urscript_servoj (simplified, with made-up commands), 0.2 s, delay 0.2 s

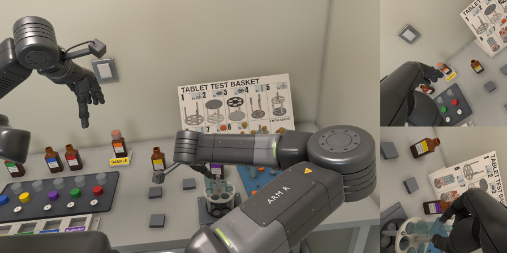R joints 115 59 -116 125 49 -67 46, 478 -266 162, 21 -40 -89, 92 39 4, 11, tips 15 28 124, 15 64 126, 7 44 68, -10 41 60, -21 40 55. L joints 112 11 -64 92 73 -112 74, 438 -12 406, 0 0 -100, -100 0 0, 96, tips 15 12 123, 21 -106 124, 4 -106 125, -13 -107 122, -28 -104 102. Torso joints 303. Base. Camera -198 -300 721, 85 8 -51, 2 -99 -11
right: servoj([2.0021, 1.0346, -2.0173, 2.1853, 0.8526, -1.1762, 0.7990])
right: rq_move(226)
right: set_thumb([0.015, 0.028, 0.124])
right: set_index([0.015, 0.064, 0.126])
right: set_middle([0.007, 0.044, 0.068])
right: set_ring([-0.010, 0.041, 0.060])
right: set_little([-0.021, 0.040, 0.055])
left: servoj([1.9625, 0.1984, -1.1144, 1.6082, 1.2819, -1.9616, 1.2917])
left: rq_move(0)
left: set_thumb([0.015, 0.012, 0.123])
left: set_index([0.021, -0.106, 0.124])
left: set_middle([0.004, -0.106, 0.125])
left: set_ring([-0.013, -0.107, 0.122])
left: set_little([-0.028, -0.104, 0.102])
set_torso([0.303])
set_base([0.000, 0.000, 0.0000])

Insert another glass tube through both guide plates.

right: servoj([1.9934, 1.0343, -2.0228, 2.1839, 0.8394, -1.1700, 0.8055])
right: rq_move(255)
right: set_thumb([0.016, 0.035, 0.124])
right: set_index([0.016, 0.058, 0.125])
right: set_middle([0.006, 0.044, 0.068])
set_base([0.000, 0.000, 0.0001])
